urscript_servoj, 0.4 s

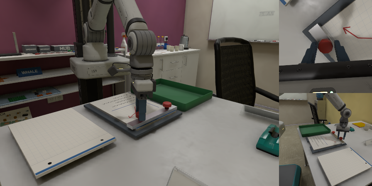R joints 3 55 77 0 48 -76, 709 -33 62, 0 0 -100, -96 28 0, 41. Torso joints 486. Base. Camera 1188 -293 318, -83 45 -32, 47 88 1
servoj([0.0485, 0.9584, 1.3458, -0.0064, 0.8348, -1.3297])
rq_move(161)
set_torso([0.486])
set_base([0.000, 0.000, 0.0000])

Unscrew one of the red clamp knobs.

servoj([0.0509, 0.9619, 1.3406, 0.0021, 0.8402, -0.3659])
set_base([0.000, 0.000, 0.0001])
